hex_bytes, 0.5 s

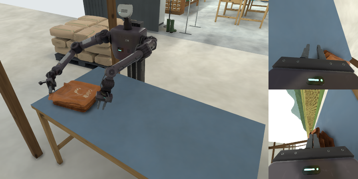R -699 889 1251, 27 20 -94, -6 98 19, 2. L -249 862 1024, -34 94 -6, -93 -34 -16, 25. Base. Camera 962, -1 57 82, 100 1 0

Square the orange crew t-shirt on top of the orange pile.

789813749845801800FFF800800800800800800C4A800800800
